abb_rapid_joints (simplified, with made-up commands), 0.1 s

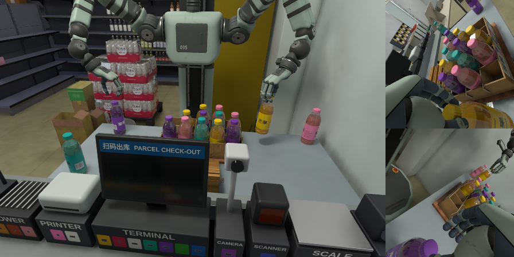R joints 152 40 -16 114 -7 -47 -122, 364 -307 143, 0 0 -100, -9 100 0, 37, tips 12 14 105, 18 64 105, 3 64 105, -10 64 102. L joints 144 21 -46 121 -55 -19 -87, 379 332 156, 6 -1 -100, -55 84 -5, 19, tips 14 -24 105, 17 -54 105, 3 -57 106, -11 -49 103. Torso joints 622. Base. Camera 1199 130 468, -86 -10 -49, -12 99 0
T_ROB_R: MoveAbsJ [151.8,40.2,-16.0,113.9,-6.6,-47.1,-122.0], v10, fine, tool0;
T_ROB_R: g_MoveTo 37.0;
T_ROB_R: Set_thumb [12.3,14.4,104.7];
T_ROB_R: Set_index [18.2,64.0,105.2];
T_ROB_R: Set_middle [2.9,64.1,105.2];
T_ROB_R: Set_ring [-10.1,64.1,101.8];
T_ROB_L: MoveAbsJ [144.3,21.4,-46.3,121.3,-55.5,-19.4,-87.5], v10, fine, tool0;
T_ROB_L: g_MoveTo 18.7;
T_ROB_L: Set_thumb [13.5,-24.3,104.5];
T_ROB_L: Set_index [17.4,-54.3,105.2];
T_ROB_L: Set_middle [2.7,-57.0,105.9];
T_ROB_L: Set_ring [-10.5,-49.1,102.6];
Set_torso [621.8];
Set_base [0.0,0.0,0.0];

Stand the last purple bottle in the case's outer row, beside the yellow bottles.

T_ROB_R: MoveAbsJ [151.7,40.2,-16.0,113.9,-6.6,-47.1,-122.1], v10, fine, tool0;
T_ROB_R: g_MoveTo 37.4;
T_ROB_R: Set_thumb [12.3,14.5,104.7];
T_ROB_R: Set_middle [3.0,63.6,105.2];
T_ROB_R: Set_ring [-10.0,63.3,101.7];
T_ROB_L: MoveAbsJ [148.4,20.2,-47.9,122.8,-58.7,-24.4,-92.8], v200, fine, tool0;
T_ROB_L: g_MoveTo 3.9;
T_ROB_L: Set_thumb [13.7,-40.8,99.3];
T_ROB_L: Set_index [17.4,-45.5,102.2];
T_ROB_L: Set_middle [3.8,-49.7,102.9];
T_ROB_L: Set_ring [-10.5,-48.9,102.5];
Set_base [-0.1,0.0,0.0];
